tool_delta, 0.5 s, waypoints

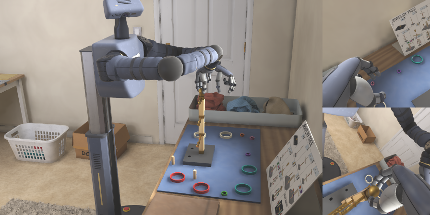R 175 523 1619, 0 100 -1, -29 1 96, 24, tips 15 28 124, 24 67 125, 7 66 125, -10 40 61, -21 40 55. L 311 581 1779, -10 95 -28, -94 0 33, 38, tips 15 -21 125, 24 -73 126, 6 -73 125, -10 -40 66, -22 -39 60. Base. Camera 892, -1 35 94, 100 4 0

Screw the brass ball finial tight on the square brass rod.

R501501499499500599485t502511497i499496499m500494498r500502496l499501497 L499500500500500500501t500500500i500499500m500500500r500500500l500500500 B500500500
